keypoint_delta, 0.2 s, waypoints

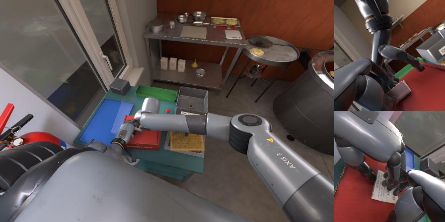R -124 630 345, 21 98 -3, -85 20 48, 73, tips 17 2 124, 28 92 124, 6 92 125, -17 93 121. L -174 619 311, 11 85 51, -17 53 -83, 12, tips 17 -34 123, 25 -63 124, 6 -63 124, -14 -62 120. Base. Head 22 55. Camera 764, 0 82 58, 100 0 0

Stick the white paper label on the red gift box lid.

R499504501507496497500501501t500500500i500504500m500500500r500500500 L502494510489517454493521475t500509501i500499500m500500500r500499501 B500500500
